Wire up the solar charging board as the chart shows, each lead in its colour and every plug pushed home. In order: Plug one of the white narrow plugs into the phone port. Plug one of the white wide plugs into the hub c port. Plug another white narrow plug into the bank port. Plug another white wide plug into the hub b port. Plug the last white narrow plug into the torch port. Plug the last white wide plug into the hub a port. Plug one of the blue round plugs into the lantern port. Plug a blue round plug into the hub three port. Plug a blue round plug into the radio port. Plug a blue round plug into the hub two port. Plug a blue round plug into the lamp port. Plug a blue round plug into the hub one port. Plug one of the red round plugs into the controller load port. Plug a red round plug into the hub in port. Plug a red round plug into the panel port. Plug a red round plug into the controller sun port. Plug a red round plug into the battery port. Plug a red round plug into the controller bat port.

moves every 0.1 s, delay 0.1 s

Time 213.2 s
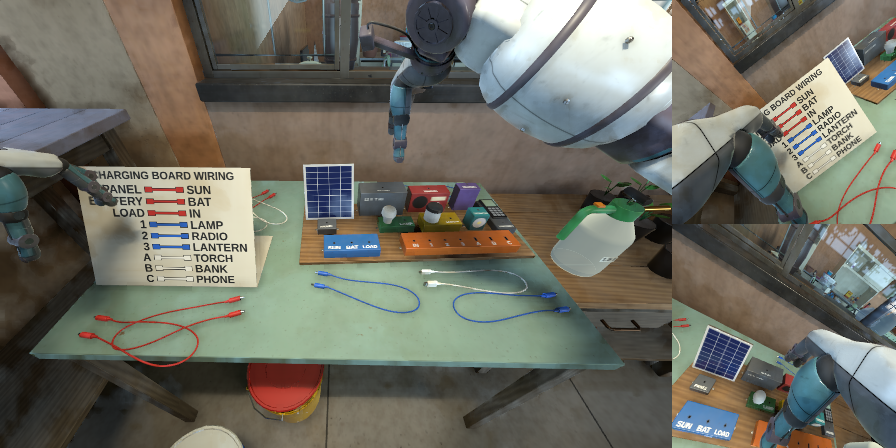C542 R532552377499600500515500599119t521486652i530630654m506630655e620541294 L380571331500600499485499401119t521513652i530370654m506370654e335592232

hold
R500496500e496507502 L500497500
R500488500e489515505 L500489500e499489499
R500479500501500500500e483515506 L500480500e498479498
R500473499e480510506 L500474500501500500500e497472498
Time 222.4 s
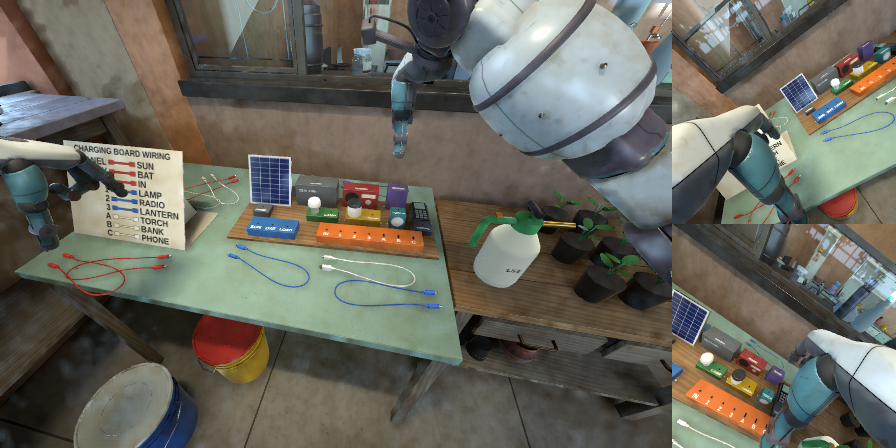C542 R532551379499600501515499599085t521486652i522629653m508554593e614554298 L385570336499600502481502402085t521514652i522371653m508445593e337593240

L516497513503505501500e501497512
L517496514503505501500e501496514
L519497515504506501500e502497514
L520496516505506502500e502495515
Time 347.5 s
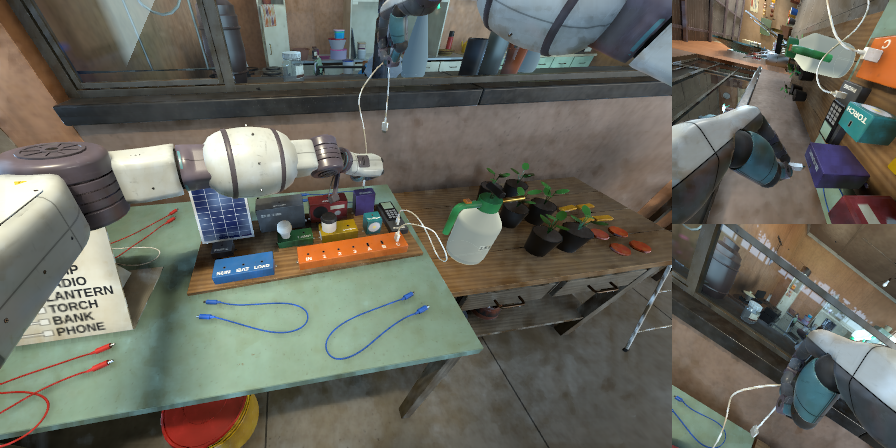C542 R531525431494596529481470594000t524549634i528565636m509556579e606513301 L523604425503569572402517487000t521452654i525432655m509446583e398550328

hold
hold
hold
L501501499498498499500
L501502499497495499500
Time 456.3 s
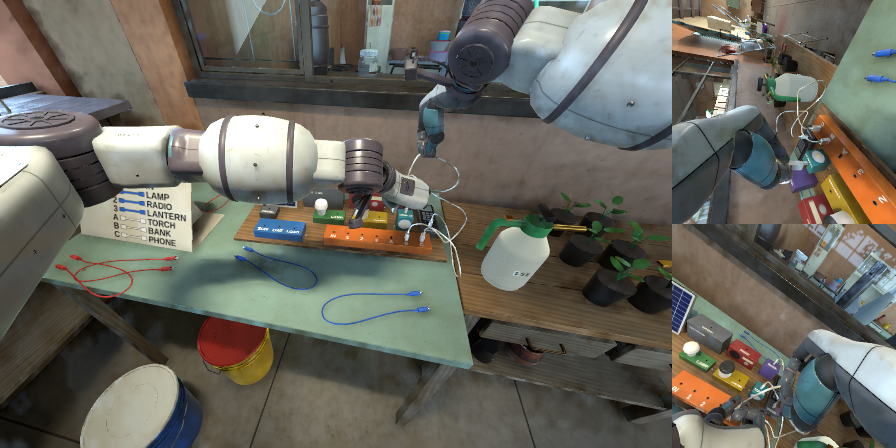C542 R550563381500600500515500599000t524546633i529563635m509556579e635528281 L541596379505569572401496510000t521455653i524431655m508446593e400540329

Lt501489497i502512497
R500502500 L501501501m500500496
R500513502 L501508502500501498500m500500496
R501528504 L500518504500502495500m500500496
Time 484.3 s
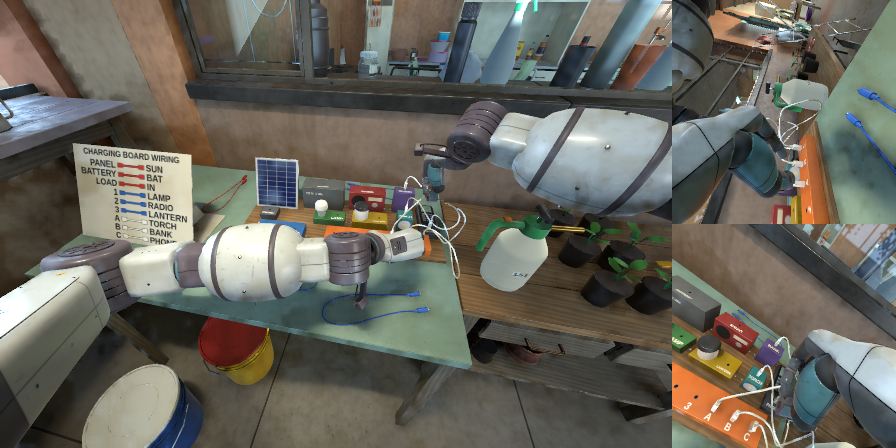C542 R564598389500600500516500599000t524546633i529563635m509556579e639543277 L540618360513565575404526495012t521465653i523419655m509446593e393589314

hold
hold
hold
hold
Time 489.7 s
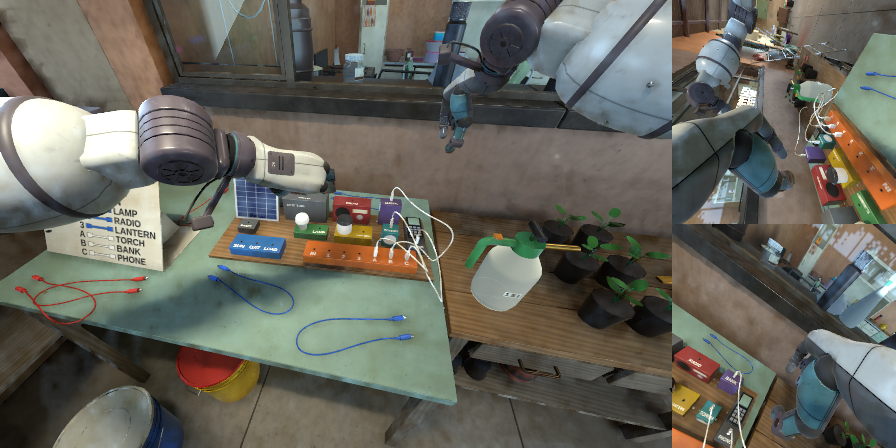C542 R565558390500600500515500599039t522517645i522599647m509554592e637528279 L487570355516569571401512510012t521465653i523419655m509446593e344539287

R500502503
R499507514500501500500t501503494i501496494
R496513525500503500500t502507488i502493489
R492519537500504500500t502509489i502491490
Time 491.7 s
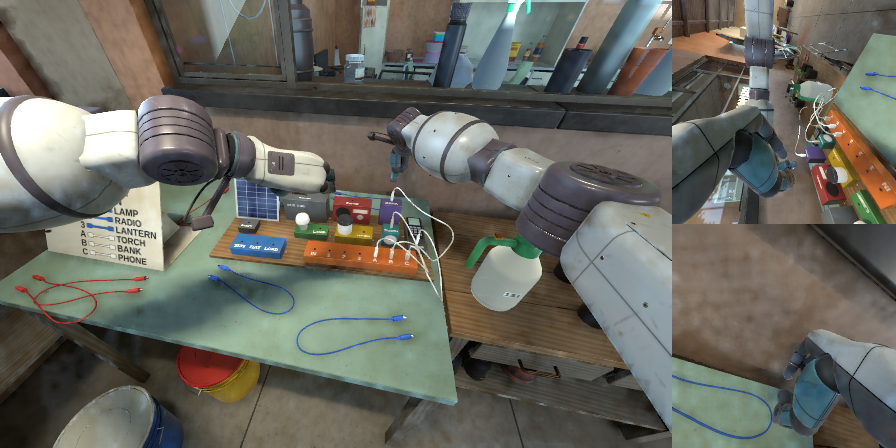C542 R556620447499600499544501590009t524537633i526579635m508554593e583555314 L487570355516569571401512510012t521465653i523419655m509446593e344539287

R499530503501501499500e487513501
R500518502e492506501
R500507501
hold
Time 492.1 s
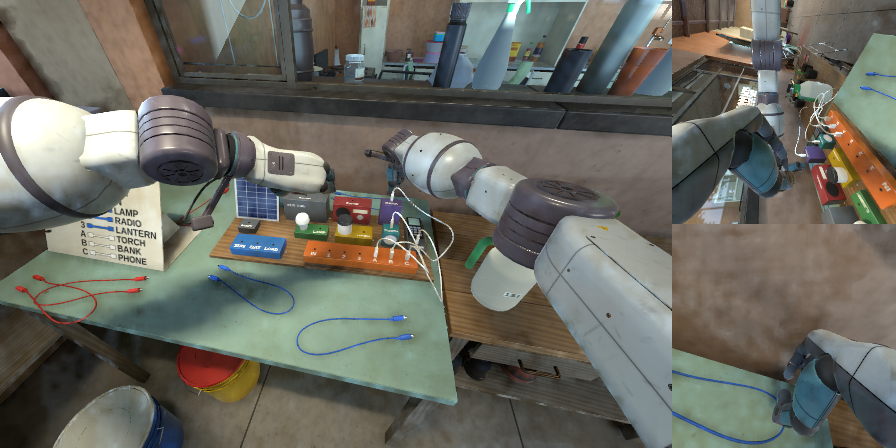C542 R555632448500600499546500589009t524537634i526579635m508554593e577560315 L487570355516569571401512510012t521465653i523419655m509446593e344539287

hold
R499506500
R497512501501500500500
R496518501
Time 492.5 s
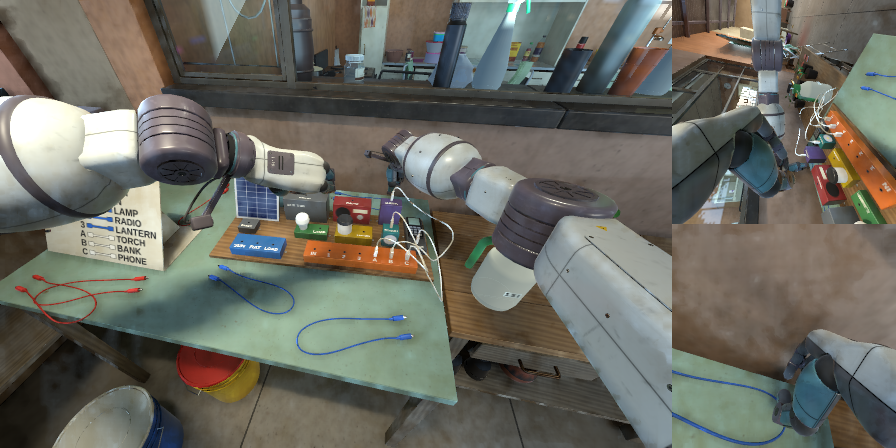C542 R555633449500600500546500589009t524537634i526579635m508554593e577561315 L487570355516569571401512510012t521465653i523419655m509446593e344539287

R496519502502500500500
R497519501
R498518500
R499514500
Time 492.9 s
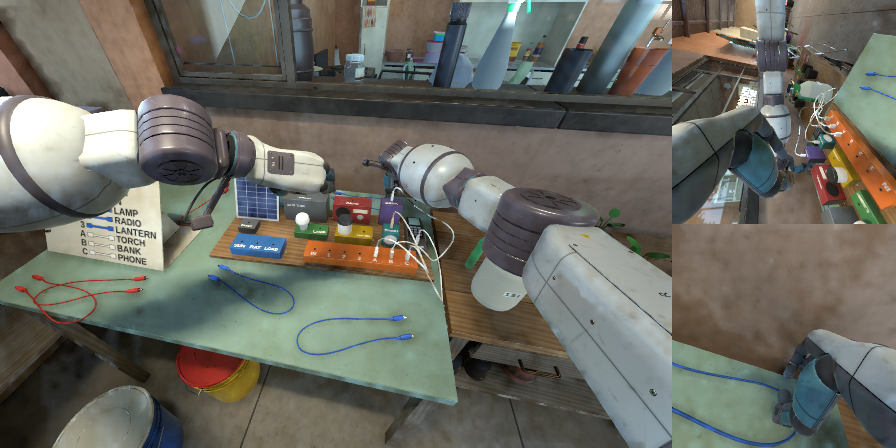C542 R554640449500600502546499589009t524537634i526579635m508554593e574565315 L487570355516569571401512510012t521465653i523419655m509446593e344539287

R499512500
R501509500
R501507500
hold
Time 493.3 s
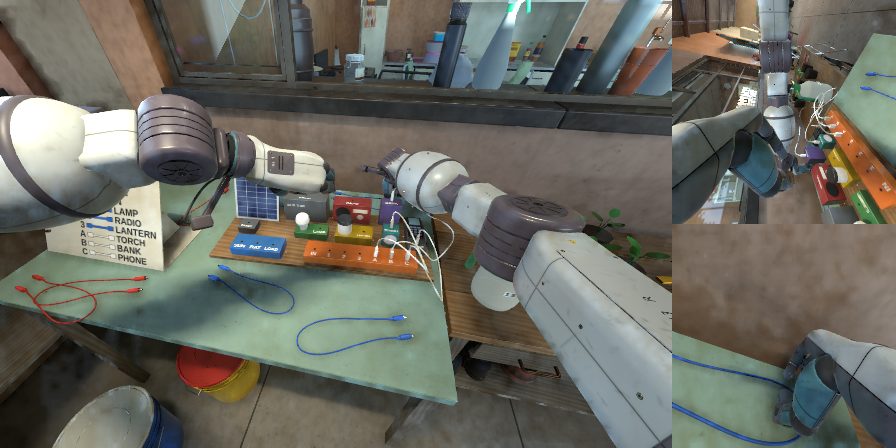C542 R554645449500600502546498589009t524537634i526579635m508554593e572568315 L487570355516569571401512510012t521465653i523419655m509446593e344539287

hold
hold
R500505500t500502500i500499500
R500508500501500499500t500505500i500495500
hold
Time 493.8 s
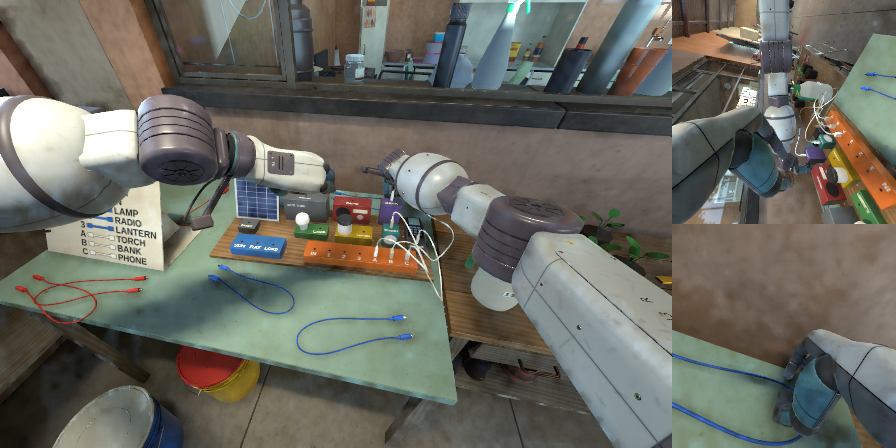C542 R554646450500600502546498589008t524538633i526579635m508554593e571568315 L487570355516569571401512510012t521465653i523419655m509446593e344539287

R500508500
Ri500496501
Rt500502501i500496501
hold
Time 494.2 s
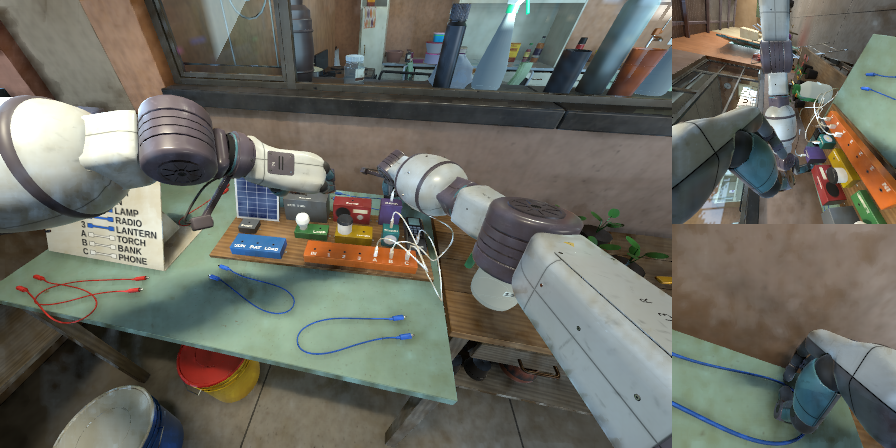C542 R554646450501600503546497589001t524542633i527573635m508554593e571569315 L487570355516569571401512510012t521465653i523419655m509446593e344539288

Rt500503501i500496501
Ri500496501
Rt500503501i500496501
Rt500504501i500496501
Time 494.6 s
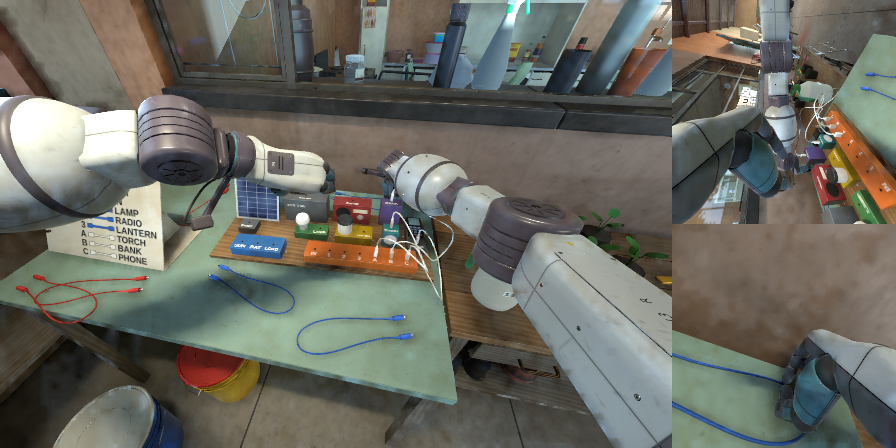C542 R554646450501600503546497589000t524544633i527568635m508554593e572569315 L487570355516569571401512510012t521465653i523419655m509446593e344539288

hold
R500506500t500504500i500496500
R501504500500500499500t500504500i500496500
R501502500t500504500
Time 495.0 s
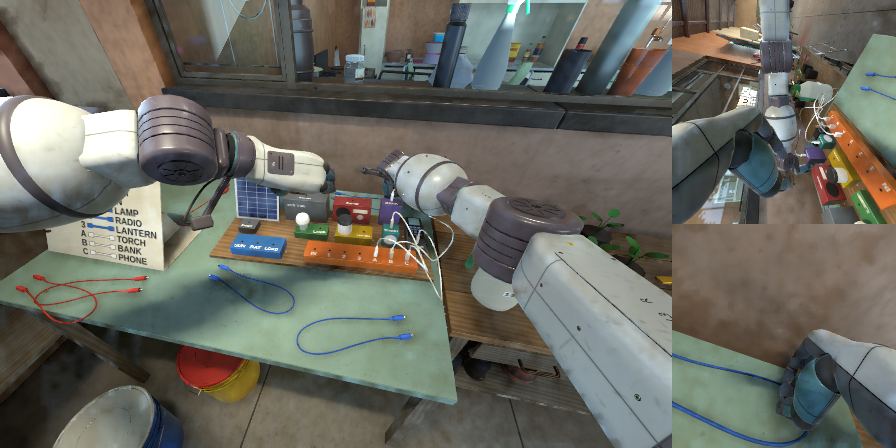C542 R554646450501600503546497589000t524548633i528565635m508554593e571568315 L487570355516569571401512510012t521465653i523419655m509446593e344539288

R501500500t500499500i500500501
R501497500t500503498i500498499m500500499
R501493500t501505497i501496497m501500496
R500487500i501496498e506490500
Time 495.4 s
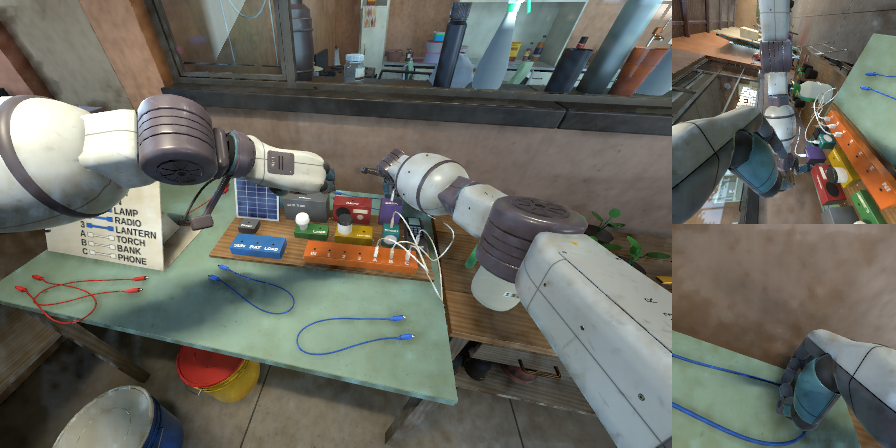C542 R554645449501600503546496589000t524548634i528565635m508554592e572568314 L487570355516569571401512510012t521465653i523419655m509446593e344539287

R499484499m500500496
R500480499m500500496
R500480500m500500496
R501484501m500500496
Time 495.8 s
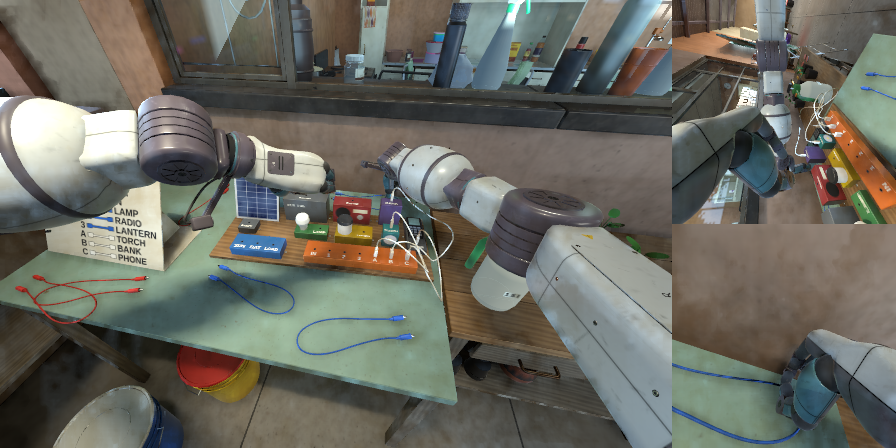C542 R554637449502600504546496589000t524548634i528564635m509554586e576563315 L487570355516569571401512510012t521465653i523419655m509446593e344539287

Rm500500496
Rm500500496
hold
R499498499m500501498
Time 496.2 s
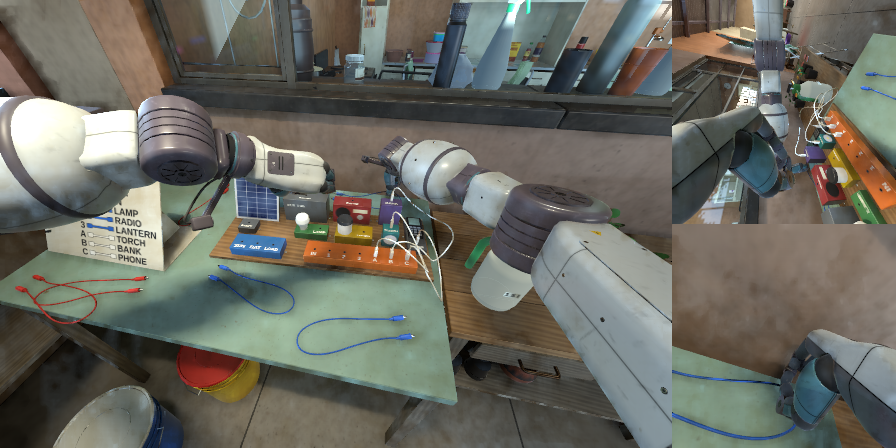C542 R554635449502600503546496589000t524548634i528564635m509554582e577563315 L487570355516569571401512510012t521465653i523419655m509446593e344539287

R498488497
R496475495m500501499
R495462492e519479498
R494455490e520475497
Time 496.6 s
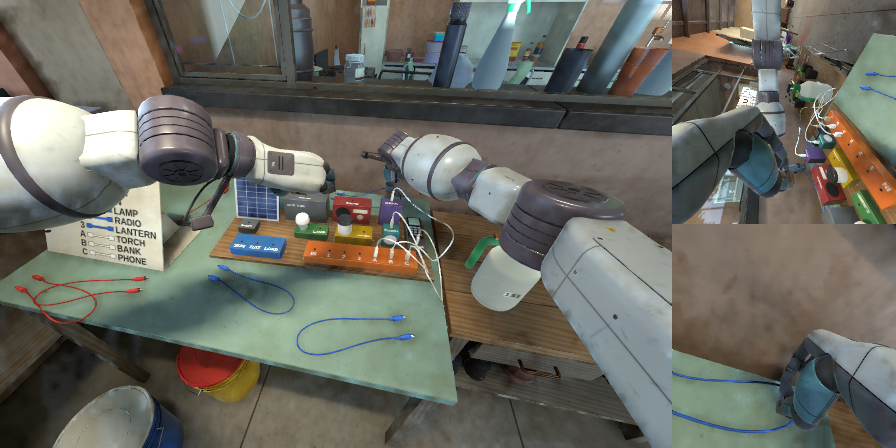C542 R552627447502600504546496589000t524548634i528564635m509555580e582558314 L487570355516569571401512510012t521465653i523419655m509446593e344539287

R493450489501498500500e523474496
R492449489502496500500e524475494
R493448488503495499500e524475494
R493448488503495499500e521475494
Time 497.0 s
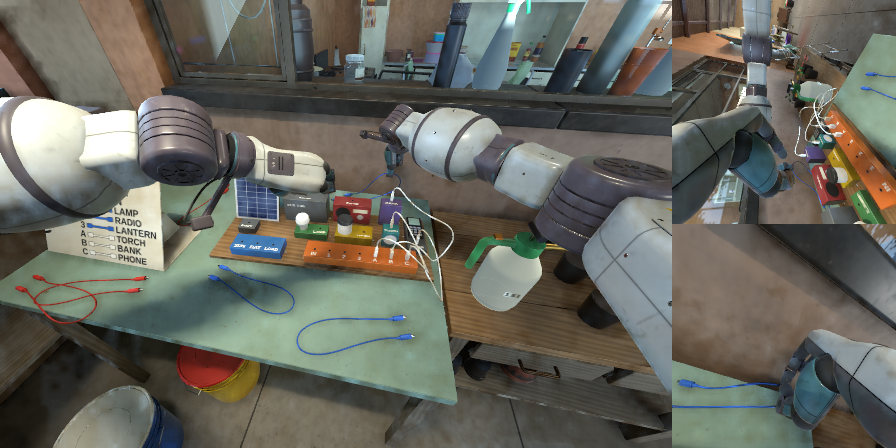C542 R550609444502600507542493590000t524548634i528564636m509555580e589551313 L487570355516569571401512510012t521465653i523419655m509446593e344539287

R493447488503495499500e519476493
R493447488503495499500e516476494
R494447489503495499500e515476493
R495448489503495499500e513476494
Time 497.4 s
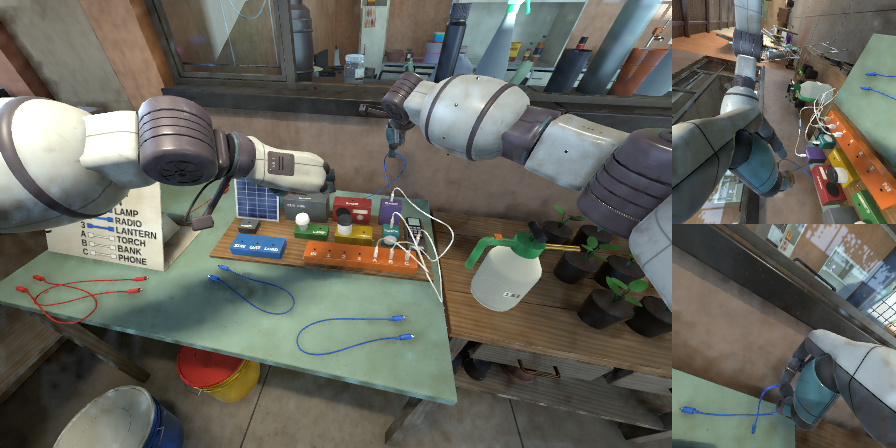C542 R547585439504599513535486593000t524548634i528564636m509555580e599538309 L487570355516569571401512510012t521465653i523419655m509446593e344539287

R495448489503495500500e512478494
R495447488503495499500e512476492
R495448489503495499500e510476492
R495448489503495499500e507475494
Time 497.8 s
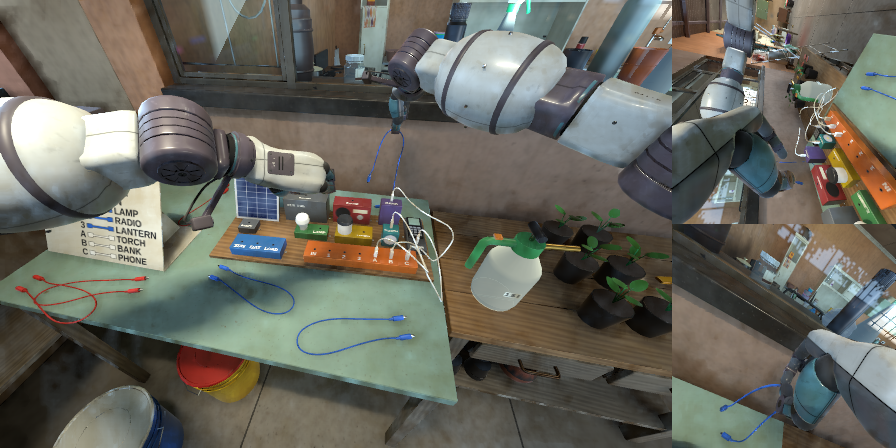C542 R545566435504598518529482594000t524548634i528564636m509555580e603531306 L487570355516569571401512510012t521465653i523419655m509446593e344539287

R496448489503496499500
R496448489503496499500
R495447489503495499500
R496450489503495499500e504476493
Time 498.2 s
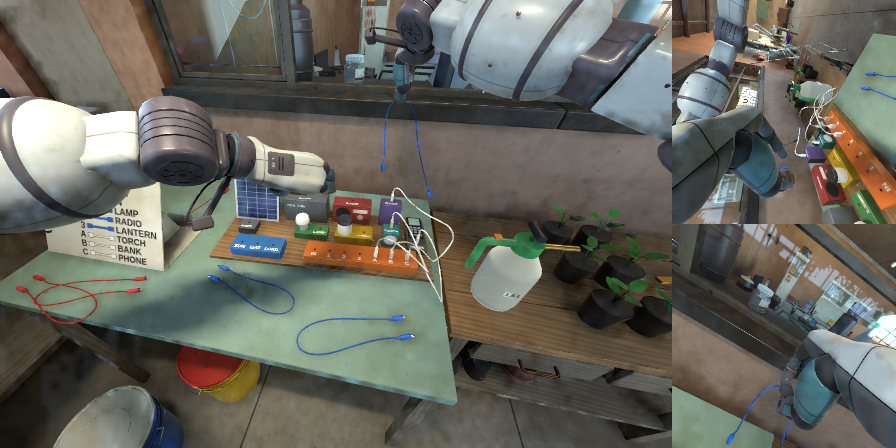C542 R543544430505597523523477595000t524548634i528564636m509555580e606522304 L487570355516569571401512510012t521465653i523419655m509446593e344539287

R496454490503496499500
R497459492503496499500
R497464493503497500500
R499471494502497500500
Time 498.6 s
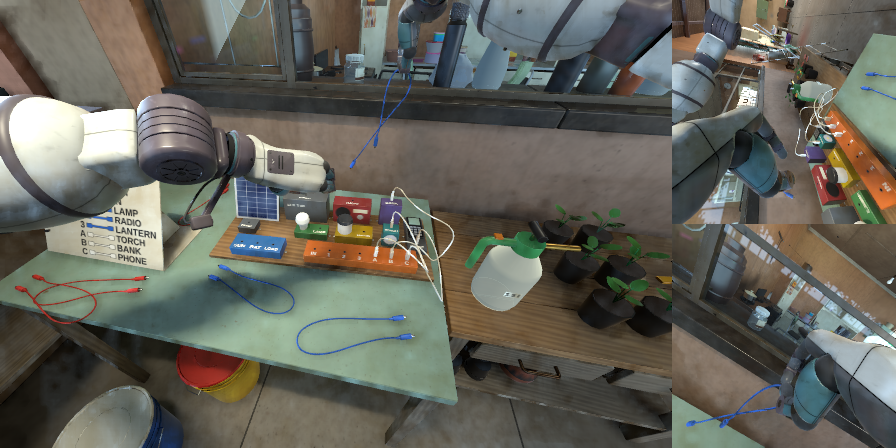C542 R541526427505596528516472595000t524548634i528564636m509555580e607513301 L487569355516569571401512510012t521465653i523419655m509446593e344539287

R499482496
R500494499
hold
hold
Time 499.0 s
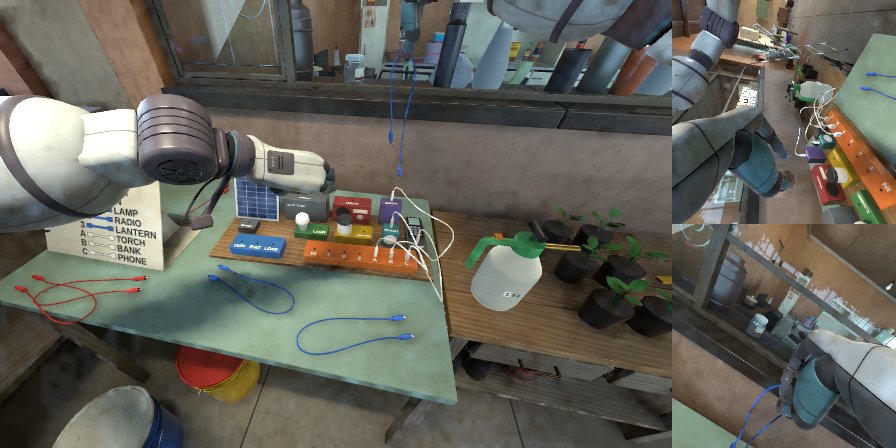C542 R541519425504596529514471595000t524548634i528564636m509555580e607511300 L487569355516569571401512510012t521465653i523419655m509446593e344539287

hold
hold
hold
R496500494e502496498
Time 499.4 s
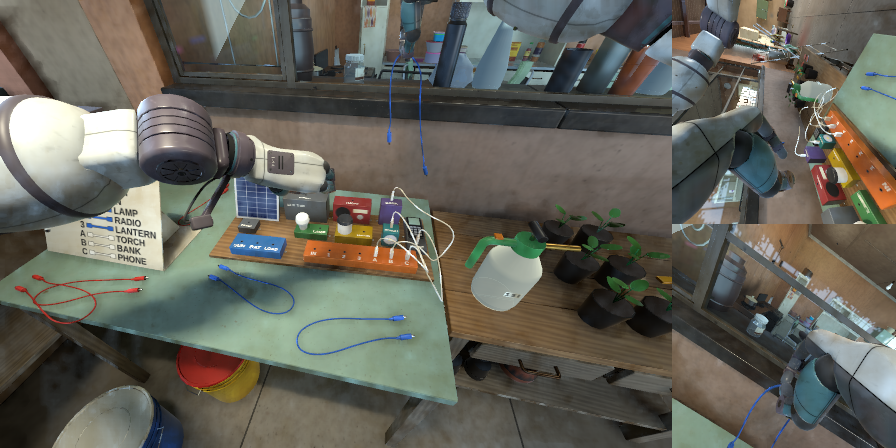C542 R541519425504596529514471595000t524548634i528564636m509555580e607511300 L487569355516569571401512510012t521465653i523419655m509446593e344539287

R491500488e504495496
R487498481
R486499478
R485498478
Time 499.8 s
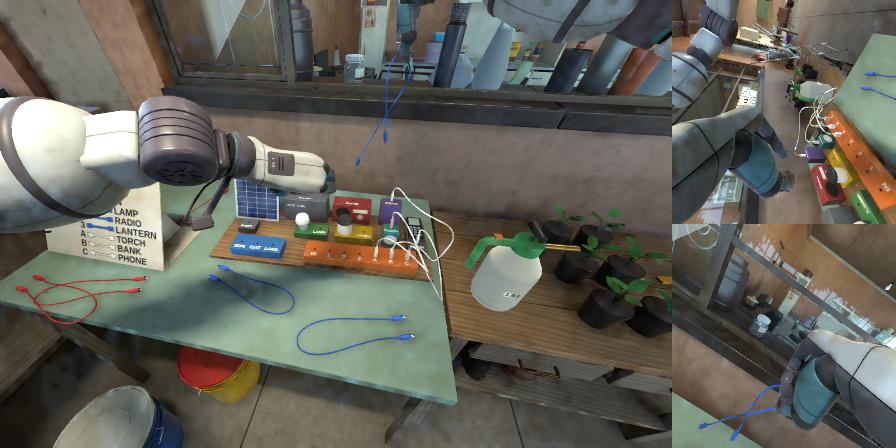C542 R537520420504596529514471594000t524548634i528564636m509555580e609510299 L487570355516569571401512510012t521465653i523419655m509446593e344539287

R485500478 L502500500500499500500
R483501475e503496497 L513504503500496500500
R480501471e502494497 L526507506500492500500
R480503469e502494497 L538510508500487500500
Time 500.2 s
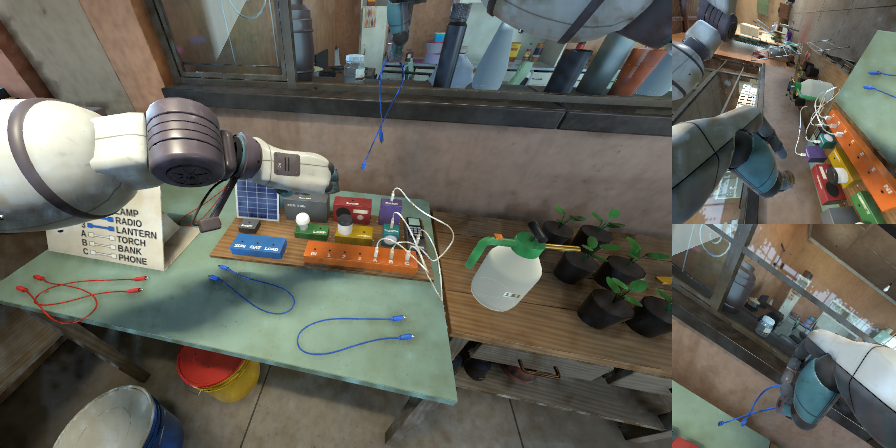C542 R530520410504595530514470594000t524548634i528564636m509555580e611509298 L490571356513569571401512507012t521465653i523419655m509446593e346540289

R481507470e502498498 L546512510500484500500
R483505473500500500500e500497499 L551513512501483500500
R484503477e498496500 L553514513501482500500
R486500480 L551515516501481500500
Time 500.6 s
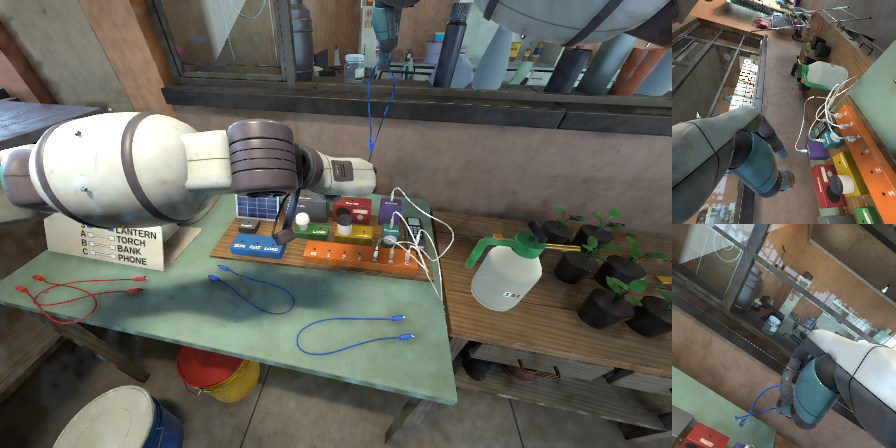C542 R523521398504595530515470594000t524548634i528564636m509555580e612508296 L507576360498569572402512485012t521465653i523419655m509446593e365546309

R488501482499500500500 L546518519501482500500
R491505486 L534521525501483501500e559516530
R493507491 L521523529501486501500e544512519
R496505496 L506521530501491500500
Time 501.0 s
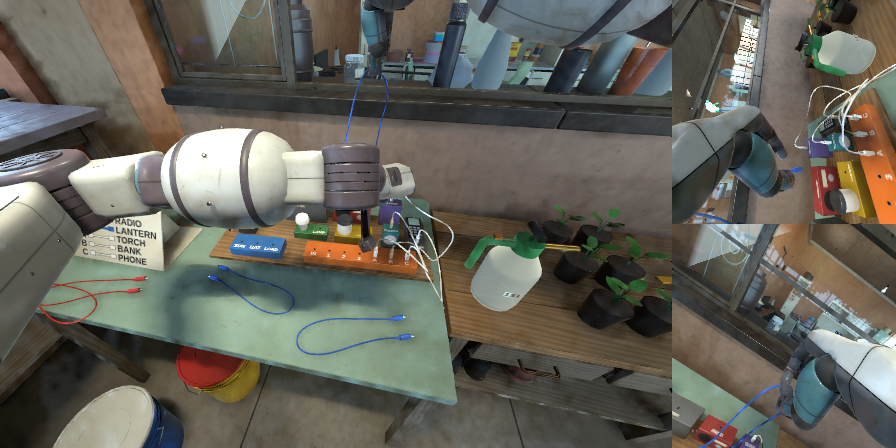C542 R518522392504595530515470594000t524548634i528564636m509555580e611507297 L523583368480569569408512462012t521465653i523419655m509446593e393553326

L496519527
R498499499 L492516523
L493513517
L496507510
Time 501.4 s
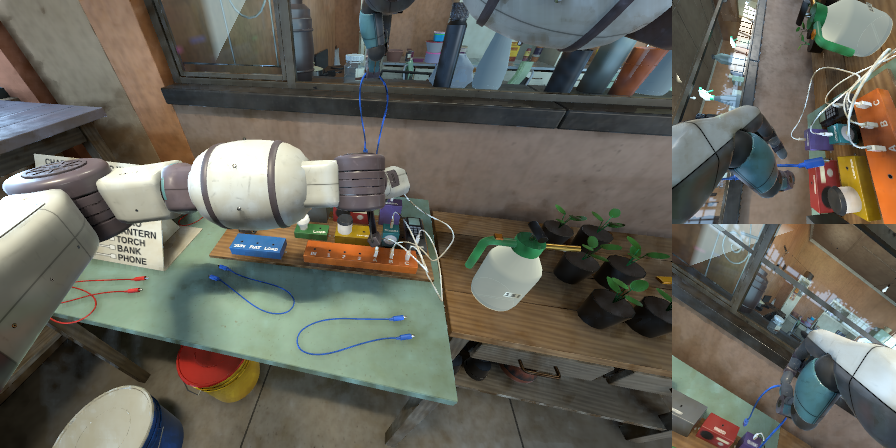C542 R517523391504595529515470594000t524548634i528564636m509555580e611507297 L522591379476569568411512457012t521465653i523419655m509446593e397557327

hold
hold
L500500500
hold
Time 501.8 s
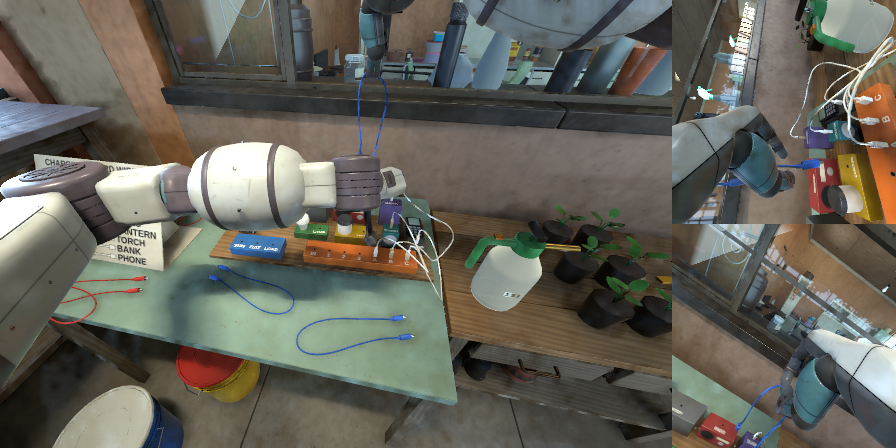C542 R517523391504596529515470594000t524548634i528564636m509555580e611507297 L522592380477569569411513457012t521465653i523419655m509446593e396558326

hold
hold
hold
hold
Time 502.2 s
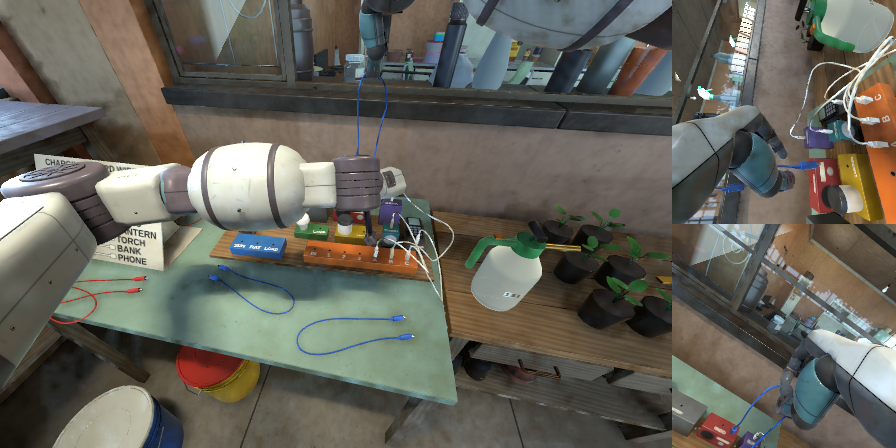C542 R517523391504596529515470594000t524548634i528564636m509555580e611507297 L522592380477569569411513457012t521465653i523419655m509446593e396558326

hold
R500500500
hold
hold
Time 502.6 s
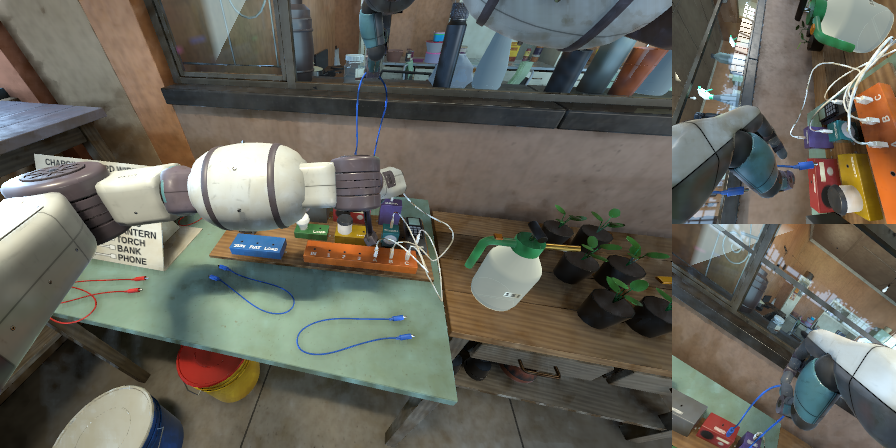C542 R517523391504596529515470594000t524548634i528564636m509555580e611507297 L522592380477569569411513457012t521465653i523419655m509446593e396558326

hold
hold
hold
hold
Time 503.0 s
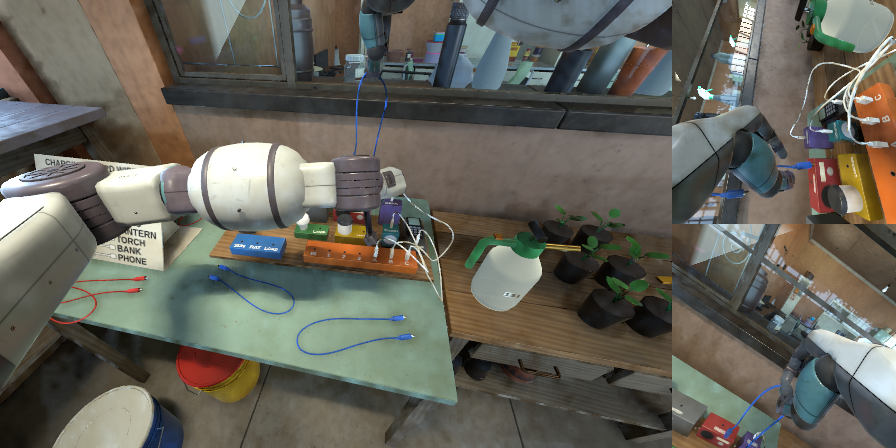C542 R517523391504596529515470594000t524548634i528564636m509555580e611507297 L522592380477569569411513457012t521465653i523419655m509446593e396558326

hold
hold
hold
hold
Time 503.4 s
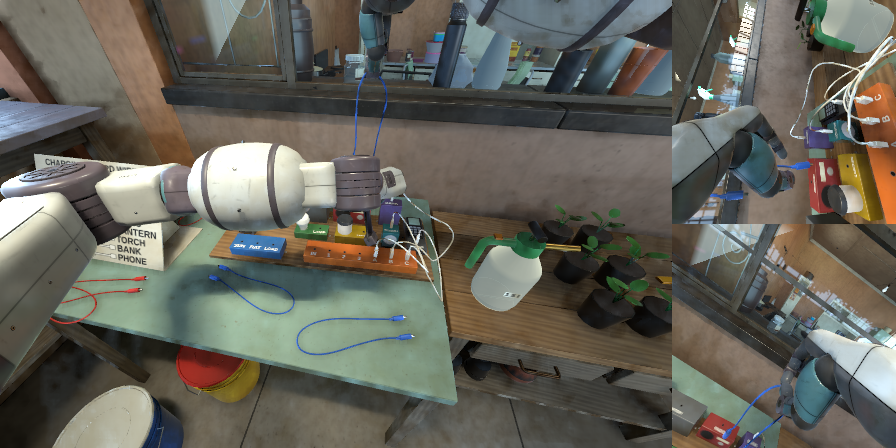C542 R517523391504596529515470594000t524548634i528564636m509555580e611507297 L522592380477569569411513457012t521465653i523419655m509446593e396558326

hold
hold
hold
hold
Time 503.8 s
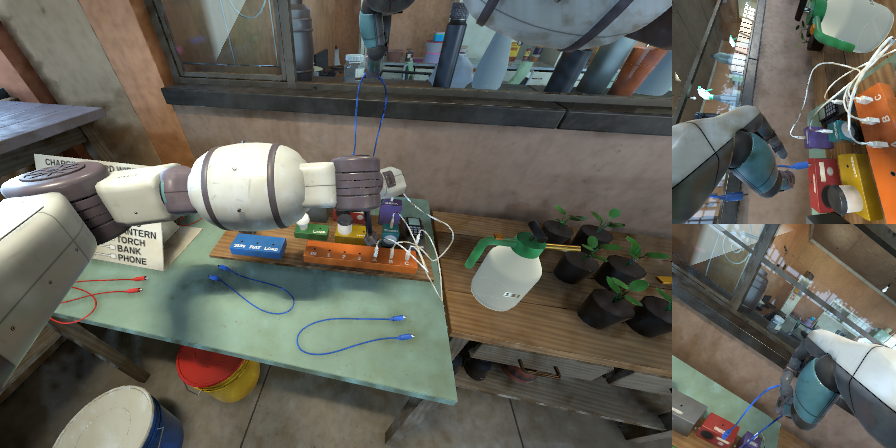C542 R517523391504596529515470594000t524548634i528564636m509555580e611507297 L522592380477569569411513457012t521465653i523419655m509446593e396558326

hold
hold
hold
hold
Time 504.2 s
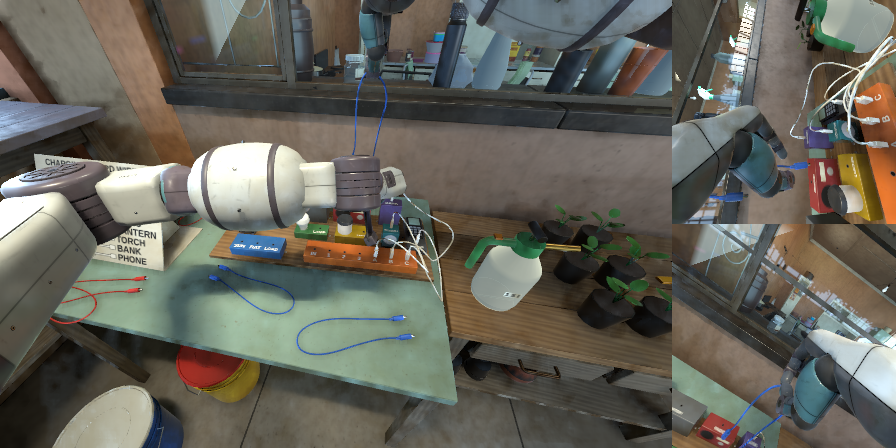C542 R517523391504596529515470594000t524548634i528564636m509555580e611507297 L522592380477569569411513457012t521465653i523419655m509446593e396558326

hold
hold
hold
hold
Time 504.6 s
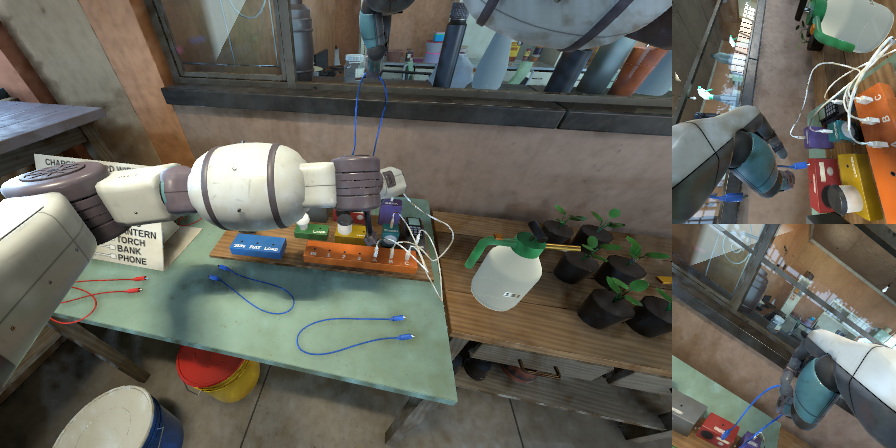C542 R517523391504596529515470594000t524548634i528564636m509555580e611507297 L522592380477569569411513457012t521465653i523419655m509446593e396558326

hold
hold
L499505503500500498500
L498510507501500496500
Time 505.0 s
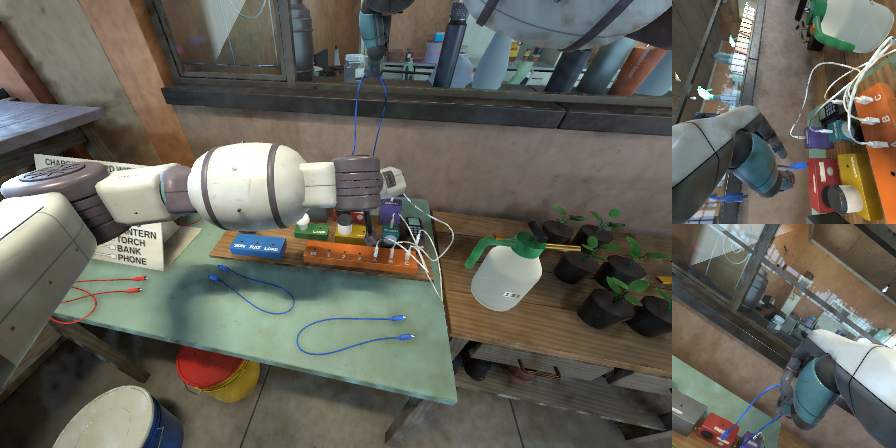C542 R517523391504596529515470594000t524548634i528564636m509555580e611507297 L522592381477569569411513457012t521465653i523419655m509446593e396558326

L497513510501500495500e493508495
L497511509501500495500e492507495
L494508506501500496500
L492506501501500496500
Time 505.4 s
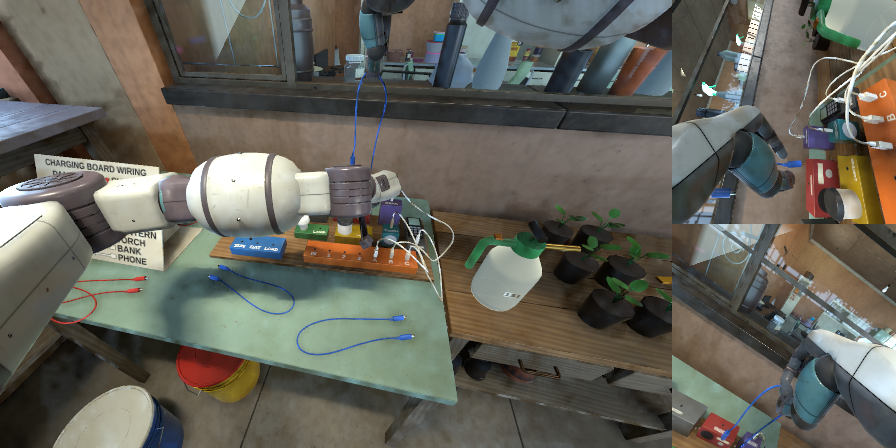C542 R517523391504596529515470594000t524548634i528564636m509555580e611507297 L520597384481569570412519457012t521465653i523419655m509446593e392562324

L492503499501501497500
L494501498500501497500
L496500499
hold
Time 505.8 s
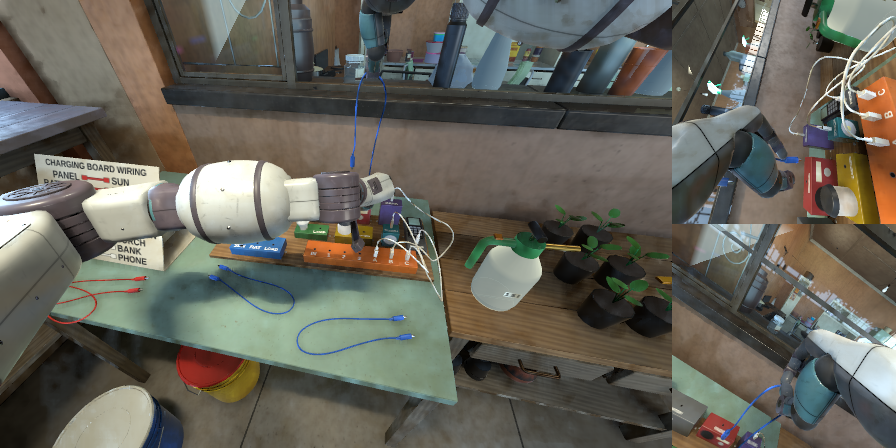C542 R517523391504596529515470594000t524548634i528564636m509555580e611507297 L518597384485570570412523458012t521465653i523419655m509446593e389564322

hold
hold
hold
L497501506
L495501511
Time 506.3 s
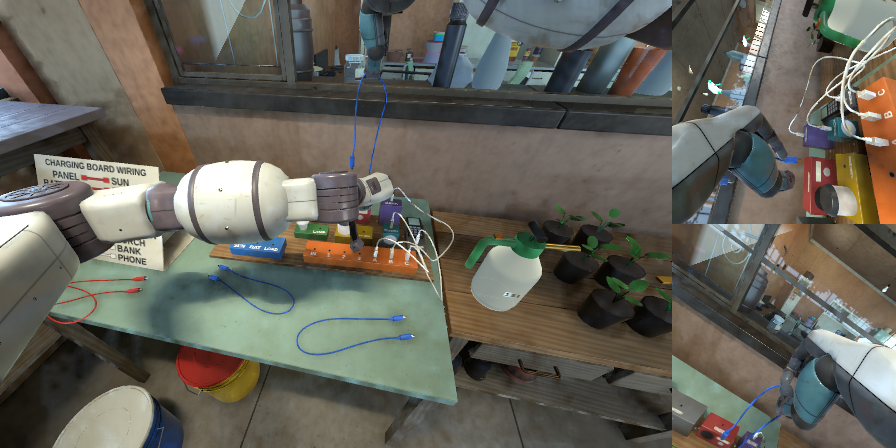C542 R517523391504596529515470594000t524548634i528564636m509555580e611507297 L518598384485570570412523458012t521465653i523419655m509446593e388564322

L495501510
hold
hold
hold
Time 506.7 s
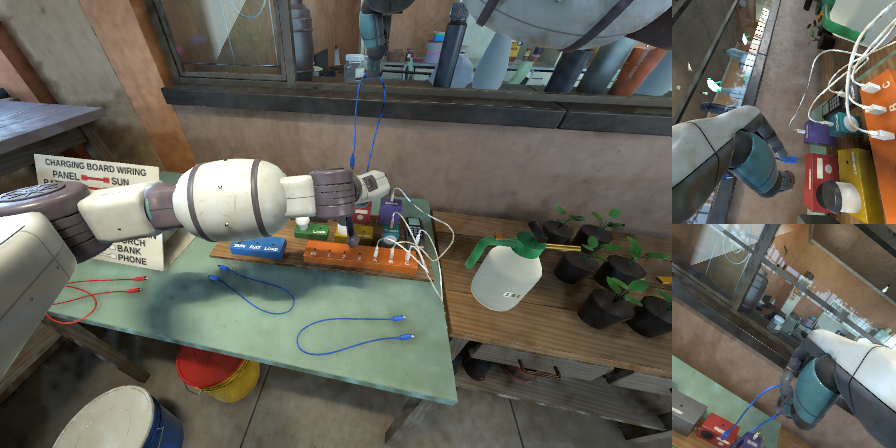C542 R517523391504596529515470594000t524548634i528564636m509555580e611507297 L516598387485570570412523458012t521465653i523419655m509446593e387564321

hold
hold
L498499506
L495499512
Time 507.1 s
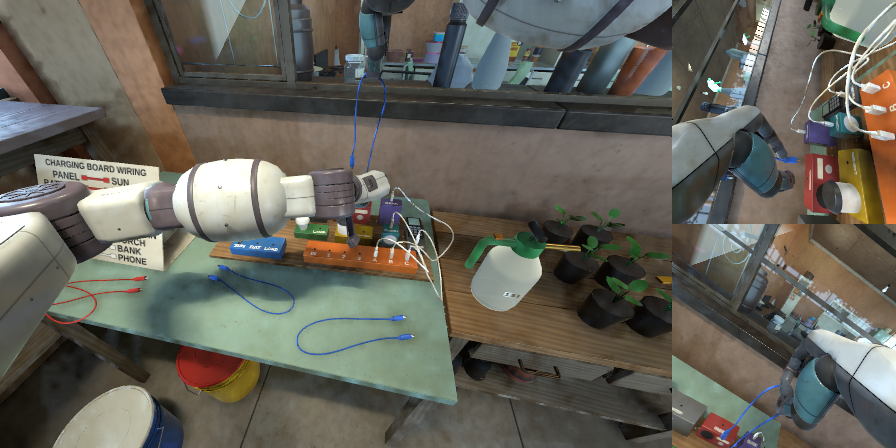C542 R517523391504596529515470594000t524548634i528564636m509555580e611507297 L516598387485570570412523458012t521465653i523419655m509446593e387564321

L495499510
L498500504
hold
hold
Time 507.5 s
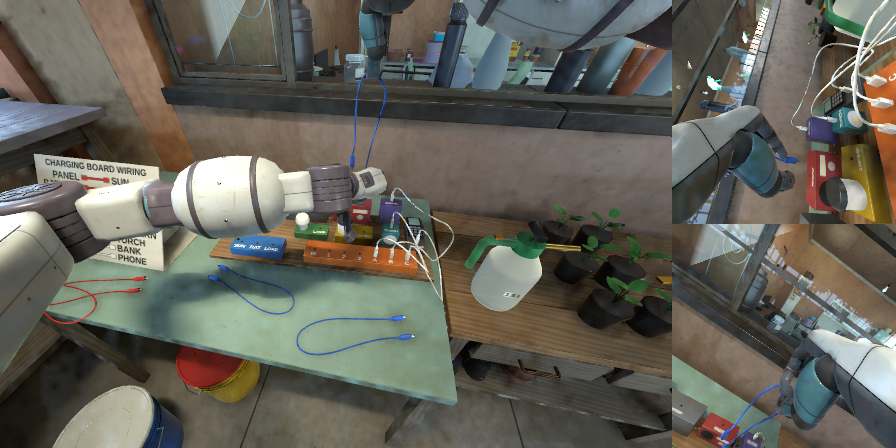C542 R517523391504596529515470594000t524548634i528564636m509555580e611507297 L515598390485570570412523458012t521465653i523419655m509446593e387563321

hold
hold
hold
hold
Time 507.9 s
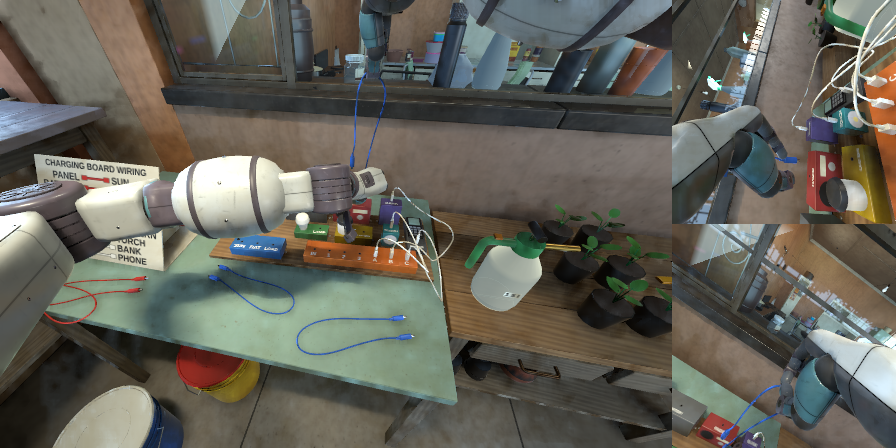C542 R517523391504596529515470594000t524548634i528564636m509555580e611507297 L515598390485570570412523458012t521465653i523419655m509446593e387563321

hold
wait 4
L500499499
L501494494
L503487487500500501500
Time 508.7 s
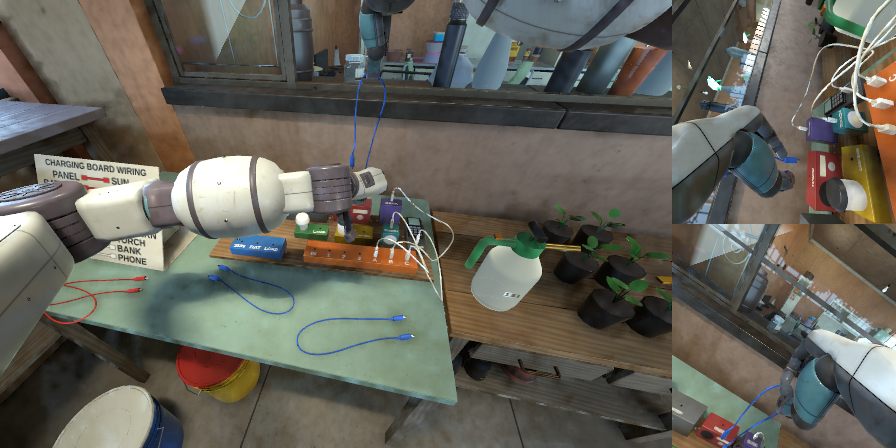C542 R517523391504596529515470594000t524548634i528564636m509555580e611507297 L515597390485570570412523458012t521465653i523419655m509446593e387563321

R500497500 L505482482500500503500e507485506
R500494499 L507481480500499505500
L511486481499499506500
R501498500 L513495484499500506500
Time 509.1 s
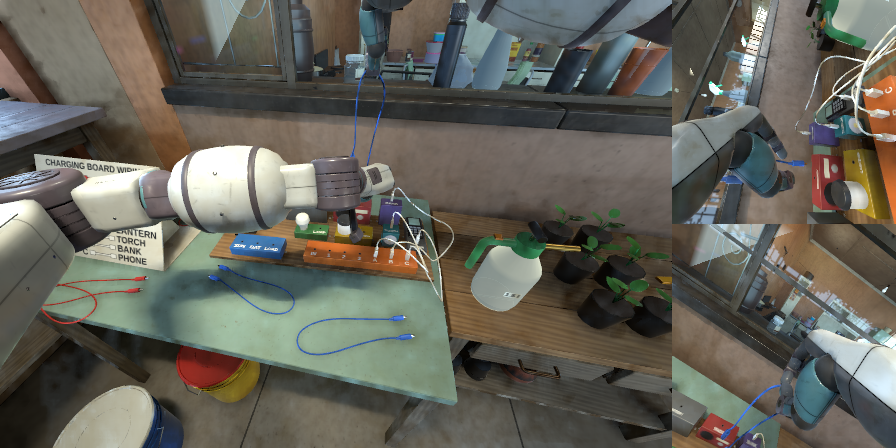C542 R517522391504596529515470594000t524548634i528564636m509555580e611507297 L517590383481569570412519457012t521465653i523419655m509446593e388559323

R501500501 L513503494499500505500
L510508501499499504500
L505507503
L502503501500500501500
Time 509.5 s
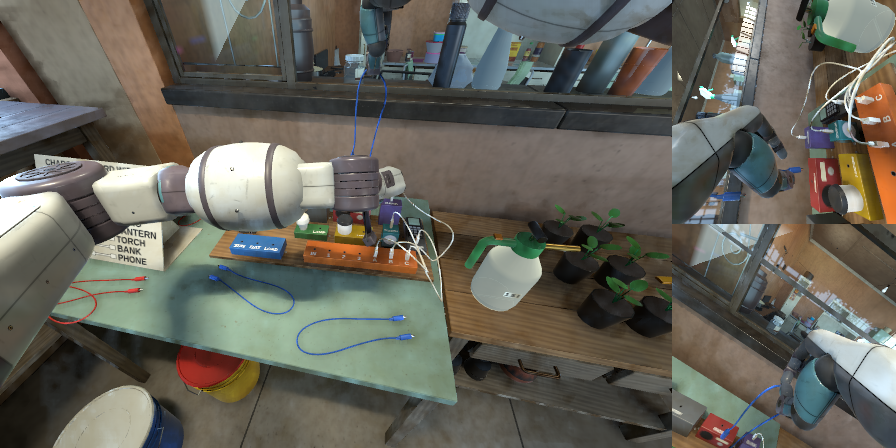C542 R517522391504596529515470594000t524548634i528564636m509555580e611507297 L521592380476568569411513457012t521465653i523419655m509446593e395557326

L500500500
hold
hold
hold
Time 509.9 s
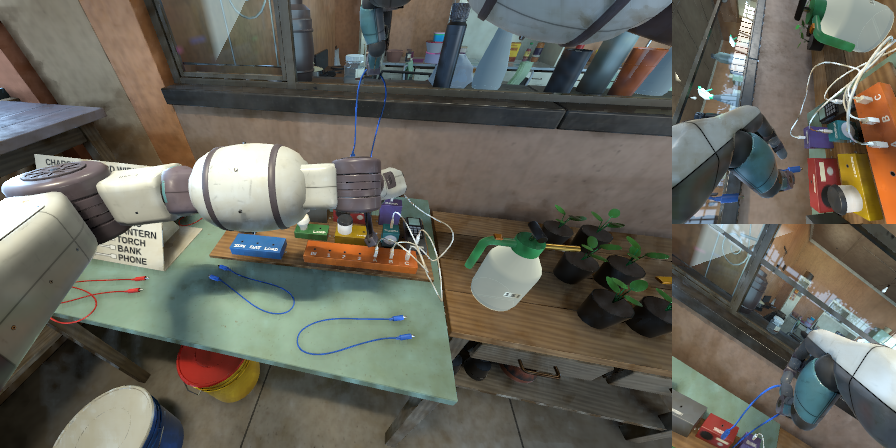C542 R517522391504596529515470594000t524548634i528564636m509555580e611507297 L522592380476568569411513457012t521465653i523419655m509446593e396558327

hold
hold
hold
hold
